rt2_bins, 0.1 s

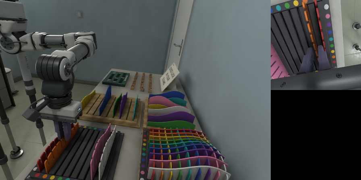R 658 -360 42, 1 -1 -100, -100 1 -1, 12. Base. Camera 885 -706 397, -4 90 -43, 99 9 10

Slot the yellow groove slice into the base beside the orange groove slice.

0 127 135 140 128 128 128 227 128 128 128
